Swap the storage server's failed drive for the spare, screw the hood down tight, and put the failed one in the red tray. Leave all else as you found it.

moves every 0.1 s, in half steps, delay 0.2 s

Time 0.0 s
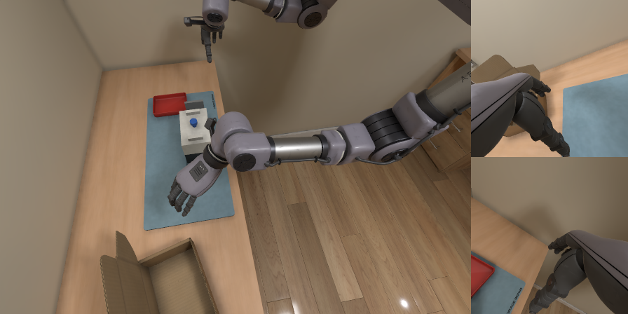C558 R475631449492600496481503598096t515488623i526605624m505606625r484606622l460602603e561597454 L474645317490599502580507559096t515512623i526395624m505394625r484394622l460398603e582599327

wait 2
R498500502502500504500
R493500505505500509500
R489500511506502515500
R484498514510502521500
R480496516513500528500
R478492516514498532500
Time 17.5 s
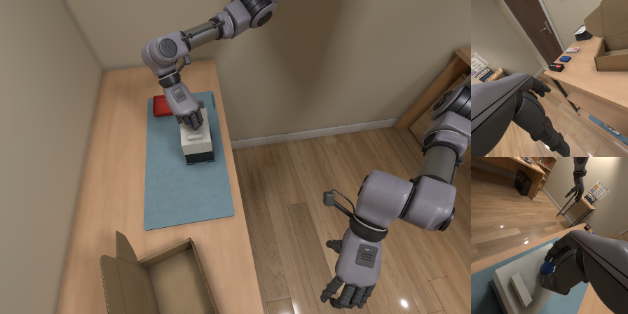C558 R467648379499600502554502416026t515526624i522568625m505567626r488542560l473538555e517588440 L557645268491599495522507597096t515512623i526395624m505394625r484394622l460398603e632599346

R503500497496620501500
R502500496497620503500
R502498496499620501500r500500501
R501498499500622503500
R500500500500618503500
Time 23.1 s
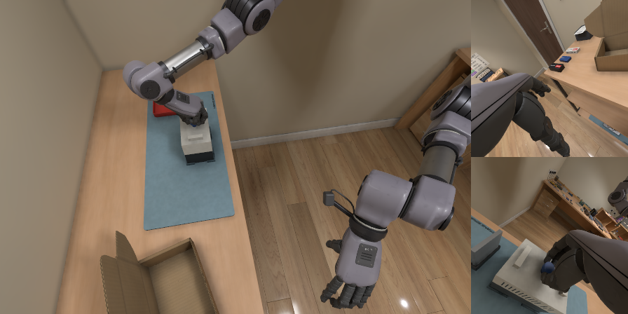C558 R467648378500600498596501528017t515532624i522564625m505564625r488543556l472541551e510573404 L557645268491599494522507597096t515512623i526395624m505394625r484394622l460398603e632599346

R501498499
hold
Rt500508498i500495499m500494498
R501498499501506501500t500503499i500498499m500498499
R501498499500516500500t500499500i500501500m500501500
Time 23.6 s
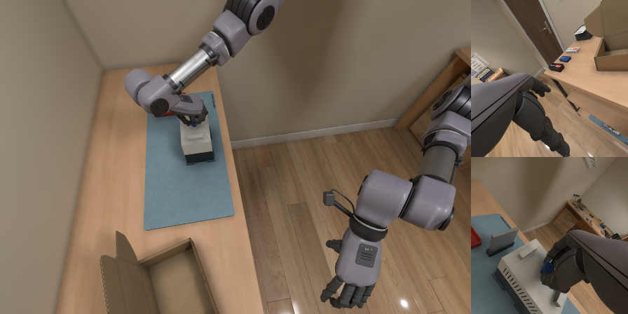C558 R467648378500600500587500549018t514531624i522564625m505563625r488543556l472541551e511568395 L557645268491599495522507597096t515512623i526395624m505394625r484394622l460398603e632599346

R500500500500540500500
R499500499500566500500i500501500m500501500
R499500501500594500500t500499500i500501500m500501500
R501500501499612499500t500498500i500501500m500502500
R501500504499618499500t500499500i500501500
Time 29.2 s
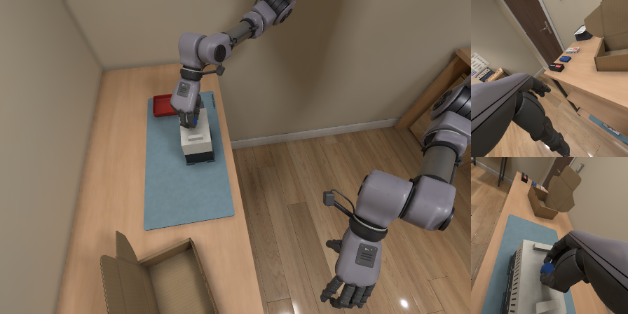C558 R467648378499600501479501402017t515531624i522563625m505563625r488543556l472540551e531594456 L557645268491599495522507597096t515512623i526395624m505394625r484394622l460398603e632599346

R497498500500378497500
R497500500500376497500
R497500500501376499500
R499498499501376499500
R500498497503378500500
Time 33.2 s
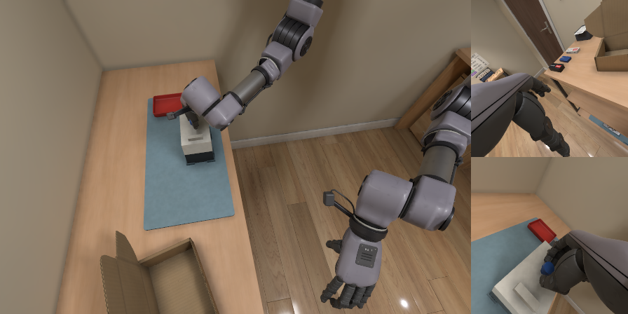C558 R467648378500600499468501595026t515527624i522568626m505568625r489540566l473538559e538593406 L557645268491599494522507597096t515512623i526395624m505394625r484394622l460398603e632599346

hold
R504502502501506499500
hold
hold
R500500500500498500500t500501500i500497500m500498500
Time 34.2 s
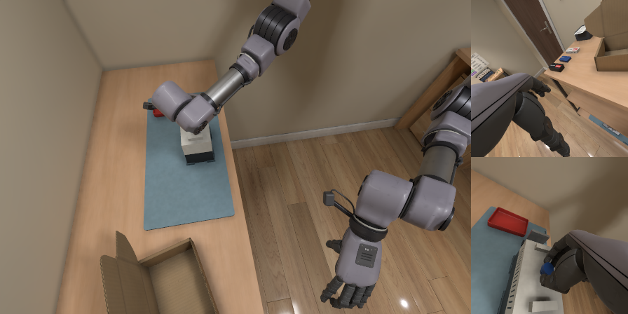C558 R467648378500600500521500598021t515529624i522564626m505564625r489540566l473538559e527583398 L557645268491599495522507597096t515512623i526395624m505394625r484394622l460398603e632599346

R501500499500478500500t501513497i499493498m500495498r500500497l500500497
R501500499500460500500t501514496i499492498m500494497
R500500500500426500500i499491498r500500497
R500500500500396500500t500509497i499493498m500496498r500500497l500500498
R501500499500380500500t501508498l500500498
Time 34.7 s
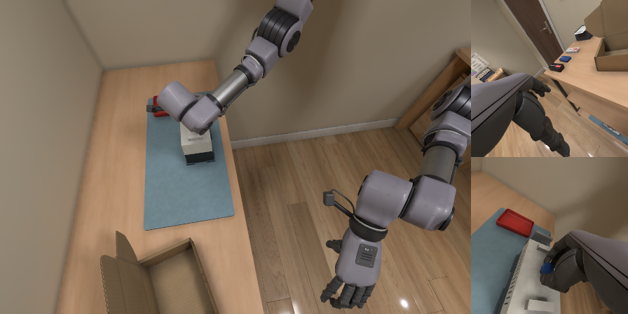C558 R467648378500600500505500600018t515530624i522563626m505563625r489540564l473538557e530587400 L557645268491599495522507597096t515512623i526395624m505394625r484394622l460398603e632599346

R501500499500376500500t501510498m500495499r500500497l500500498
R503500500499374501500t501512497i499492498m500495498l500500498
R501500501499374501500t501513496m500494498r500501497l500501498
R501500501499378501500l500501498
R501500501499378501500i499491497r500501498l500501498
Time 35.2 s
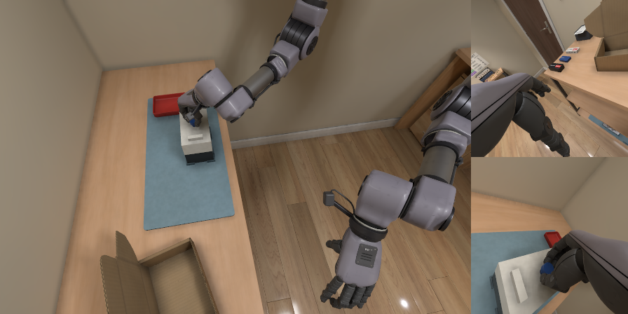C558 R467648378501600500418500557018t515530624i522563626m505563625r489540559l473538554e549600418 L557645268491599495522507597096t515512623i526395624m505394625r484394622l460398603e632599346

R501500501497374500500r500501498l500501498
R500500500499376499500
R500500500499378499500
R500500503499376499500
R500500503499376499500
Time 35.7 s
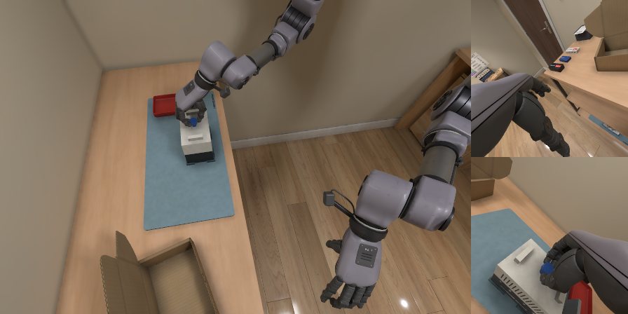C558 R467648378500600501411500454017t515530624i522563626m505563625r488542556l472539551e548602445 L557645268491599495522507597096t515512623i526395624m505394625r484394622l460398603e632599346

R500500503497378497500
R499500501499376496500
R499500501500376497500
R499500501500378497500
R499500501500376497500
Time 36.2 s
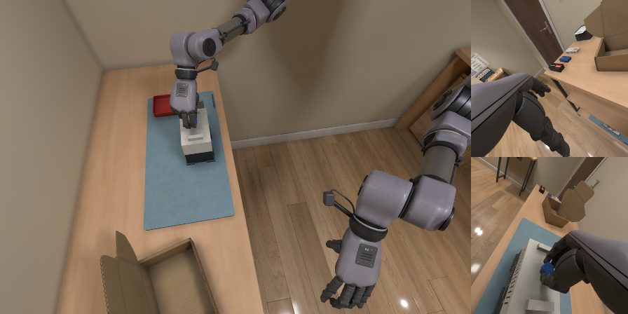C558 R467648378499600501501501400017t515530624i522563625m505562625r488542556l472540551e526592454 L557645268491599495522507597096t515512623i526395624m505394625r484394622l460398603e632599346

R499500501500374497500
R499500501502378496500
R497500500503378497500
R500498500504376499500
R500498500503374500500t499511497r500501500l500501500
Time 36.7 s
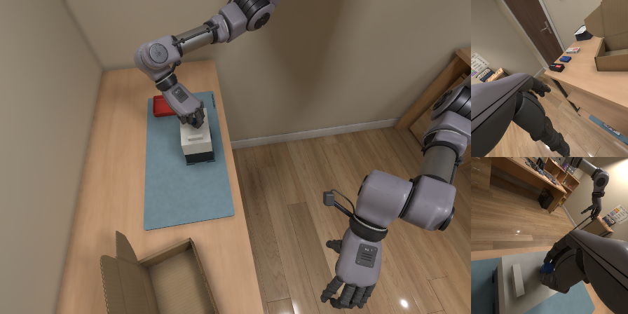C558 R467648378499600499589500454017t516531623i522564625m505563625r488542556l472540551e512583425 L557645268491599494522507597096t515512623i526395624m505394625r484394622l460398603e632599346

R500498500503382500500
R500498500503422500500
hold
R500498500
R500498500503500500500t501510497i499492498m500495498
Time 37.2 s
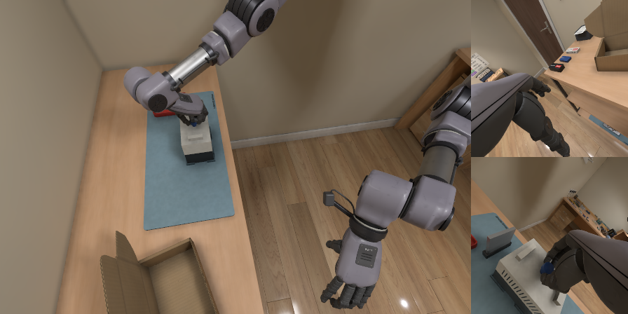C558 R467648378500600499588500547017t515530624i522563625m505563625r488543556l472540551e512570397 L557645268491599494522507597096t515512623i526395624m505394625r484394622l460398603e632599346

Rt501508498i500493498m500496498
Rm500496499
Rt500507499i500495499m500497499
R500498500500506500500t500502500i500498500m500499500
R500500500500516500500t500500499i500501500m500501500
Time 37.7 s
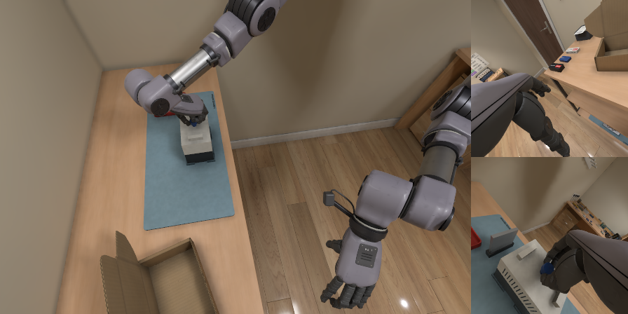C558 R467647378500600500587500549018t514530624i522563625m505563625r488543556l472540551e512569396 L557645268491599495522507597096t515512623i526395624m505394625r484394622l460398603e632599346

R500500500500540500500t500500499
R500500500500566500500t500500499i500501500m500501500
R500500503499592501500t500499500i500501500m500501500
R500502503499610501500t500497501i500502500m500502500
R500502503497620500500t500498500m500502499
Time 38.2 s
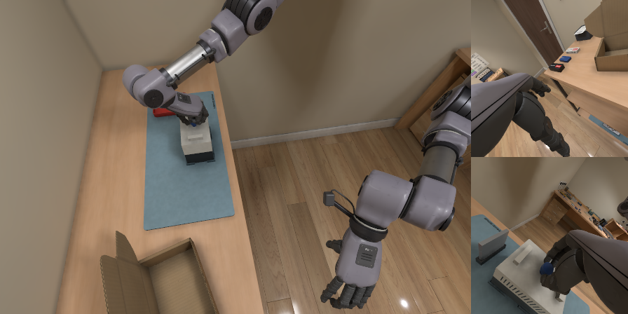C558 R467647378500600501597500524021t514528623i522565626m505564625r488543556l472540551e510571400 L557645268491599495522507597096t515512623i526395624m505394625r484394622l460398603e632599346

R501500501497622497500t500499500
R503498500496618498500t500501500
R504500502497620500500
R504500502497620500500i500501499r500499502l500499502
R503500500497624500500t501500500m500501500r500498504l500498504
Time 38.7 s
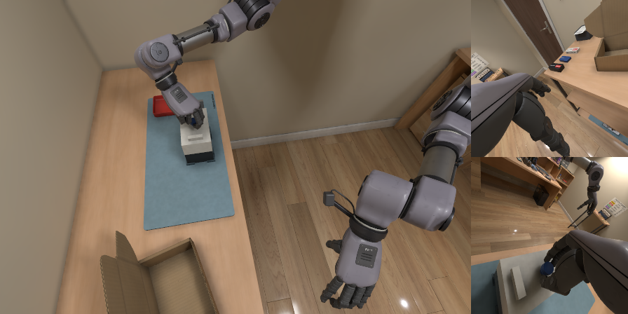C558 R467647379499600501572501430025t514527624i522567626m505567624r488543556l472540551e514586434 L557645268491599495522507597096t515512623i526395624m505394625r484394622l460398603e632599346

R501500499496622501500t501499500i500501500m500501501r500499505l500499504
R503500497496620501500r500499505l500499504
R503500497497620503500r500499505l500499504
R502500496499622501500r500499504
R500500497500620503500r500499503l500499503
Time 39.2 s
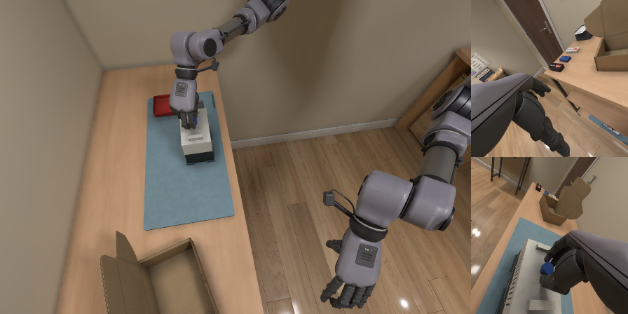C558 R467647379501600501474501403026t515527624i522568626m505568625r488541561l473539555e531594456 L557645268491599495522507597096t515512623i526395624m505394625r484394622l460398603e632599346

R499500499500622503500r500500502
R500500497503620503500
R500500497503620503500
R500500497503620503500
R500500500501622501500
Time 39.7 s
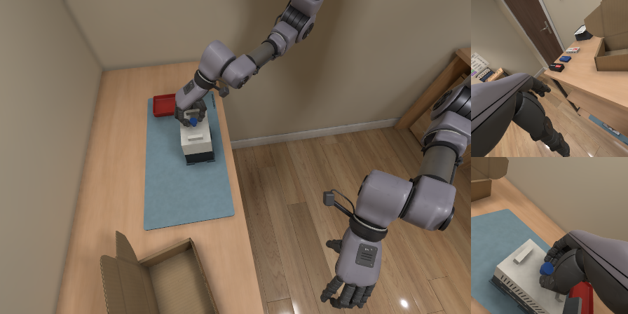C558 R467648378501600499403501476026t515526624i522568626m505568625r489540566l473538559e551603440 L557645268491599495522507597096t515512623i526395624m505394625r484394622l460398603e632599346

R499498499503620500500
R499498499503620500500
R499498499503620500500
R500500500501620499500
R499498501501622499500
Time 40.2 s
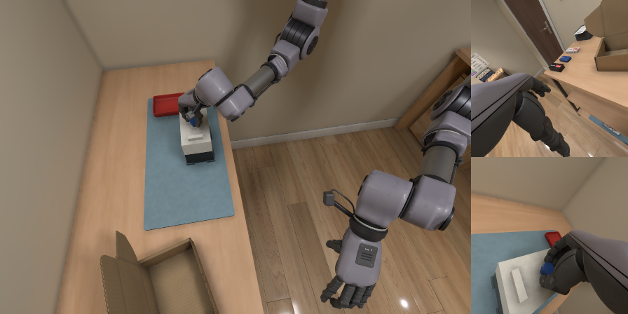C558 R467648378500600499432501573026t515526624i522568626m505568625r489540566l473538560e546599414 L557645268491599494522507597096t515512623i526395624m505394625r484394622l460398603e632599346

R499496501503614497500
R499496501503576497500
hold
R504502502501506499500
hold
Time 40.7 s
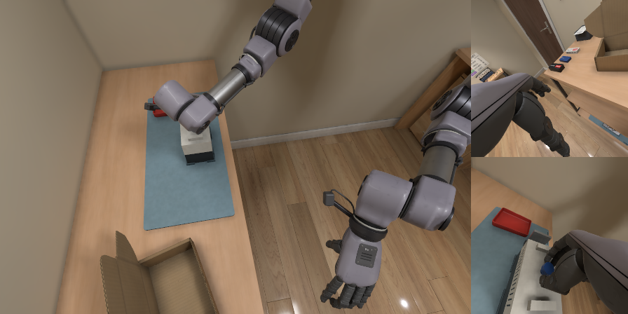C558 R467647378499600500519501598026t515526624i522568626m505568625r489540566l473538560e528584398 L557645268491599494522507597096t515512623i526395624m505394625r484394622l460398603e632599346

hold
R500500500500498500500i500497500m500498500
Rt500504501i499494500m500495500
R500500500500498500500m500495500
R500500500500498500500i499494500m500495500
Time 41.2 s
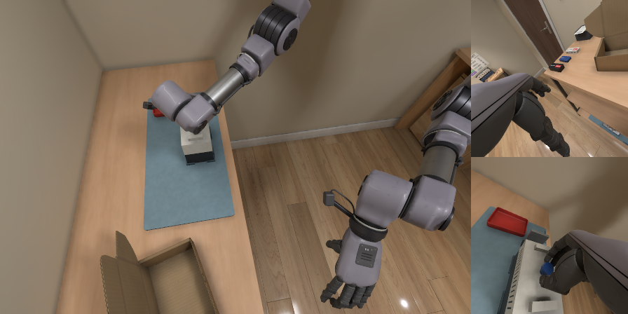C558 R467647378500600500522500598026t515526624i522568626m505567625r489540566l473538560e527583398 L557645268491599495522507597096t515512623i526395624m505394625r484394622l460398603e632599346

R500500500500496500500t500501499i500497499m500499499
R500500500500490500500t501507498i500495498m500497498r500500499l500500499
R501500499500478500500t501512496i499493497m500495497r500500497l500500497
R500500497500460500500t501516496i499492498m500494498
R499498499500426500500t501514496i499491498m500494498r500500497
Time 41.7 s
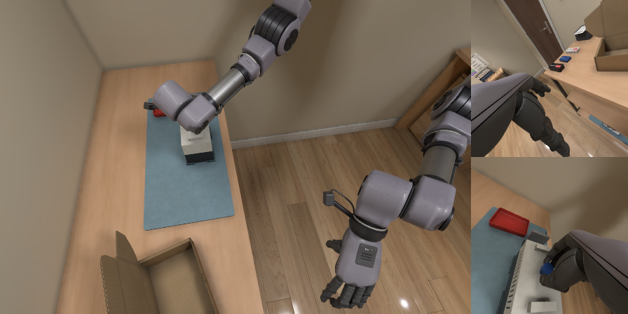C558 R467647378500600500518500598020t515528624i522563626m505563625r489540566l473538559e528584398 L557645268491599495522507597096t515512623i526395624m505394625r484394622l460398603e632599346

R501498499500394500500r500500497l500500498
R503498500500380500500l500500498
R500498500500378500500t501513496i499491497r500500497l500500498
R500498500499376501500r500501497l500500498
R501498501499374501500
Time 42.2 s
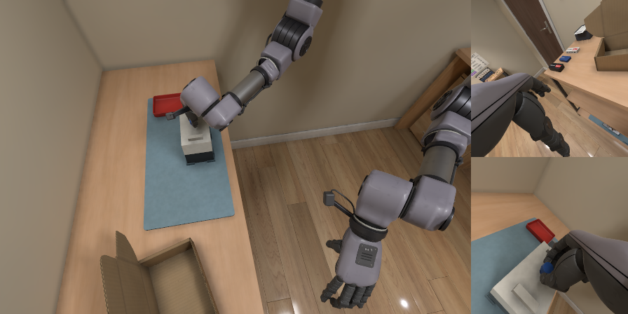C558 R467647378501600500450500587018t516530624i522564626m505563625r489540561l473538556e542596409 L557645268491599495522507597096t515512623i526395624m505394625r484394622l460398603e632599346

R501498501499376501500t500513496r500501497l500501498
R500498500499376501500
R500498500499376501500
R500498500499376499500r500501499l500501498
R500498503499376499500
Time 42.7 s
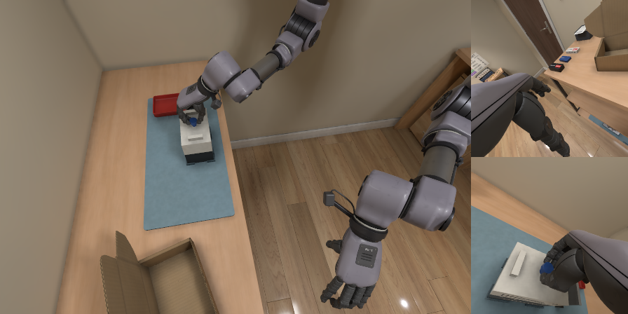C558 R467647378500600501400500495017t515531624i522564626m505563625r488542557l473538553e552603434 L557645268491599495522507597096t515512623i526395624m505394625r484394622l460398603e632599346

R500498503499378499500
R499498501497374497500
R499498501499378496500
R499498501499376496500
R499498501500374497500
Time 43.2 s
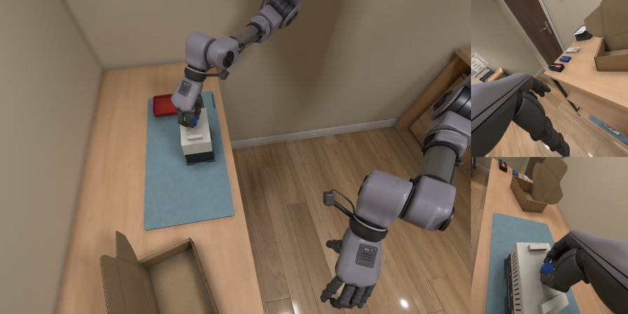C558 R467647378499600501459501409017t515530624i522563626m505563625r488543556l472539551e535596456 L557645268491599495522507597096t515512623i526395624m505394625r484394622l460398603e632599346

R499496501500376497500
R499494501500376497500
R497494500500376497500
R499494499502384496500
R500492500502424496500
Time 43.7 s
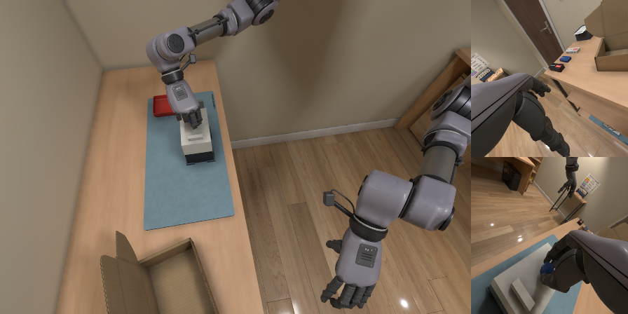C558 R467647379498600500562501422017t514530624i522563626m505563625r488543556l472539551e516588439 L557645268491599494522507597096t515512623i526395624m505394625r484394622l460398603e632599346

R500492500503468497500
hold
R501498499501500499500
hold
hold
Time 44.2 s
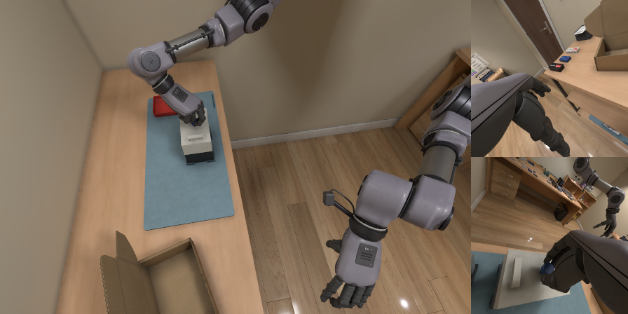C558 R467646378500600500595500467017t514530624i522563626m505563625r488543556l472539551e511581420 L557645268491599495522507597096t515512623i526395624m505394625r484394622l460398603e632599346

R499486501500516500500
R500472503500534500500
R502474517500552500500
R506486527500566500500t503513496l500501500
R508494541500580500500
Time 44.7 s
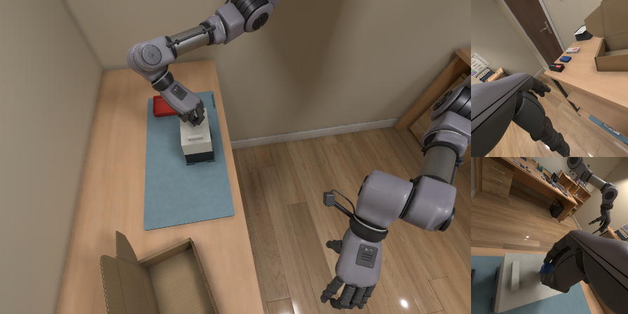C558 R467643379500600500590500457017t514530624i522563626m505563625r488543556l472539551e512583425 L557645268491599495522507597096t515512623i526395624m505394625r484394622l460398603e632599346

R509498546499588499500
R510500550499592499500
R510500550497594500500
R510500550497594500500
R512500549497592500500
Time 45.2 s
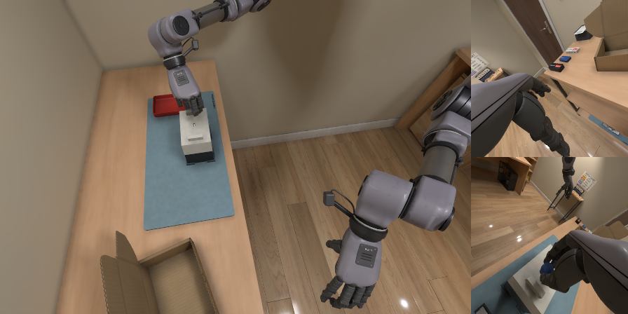C558 R469641388500600502542502409017t515530624i522563626m505563625r488543556l472540551e517585460 L557645268491599495522507597096t515512623i526395624m505394625r484394622l460398603e632599346

R511502547499592501500
R510502550499592501500
R506508557499590501500
R500516565499588501500
R494524570500582503500
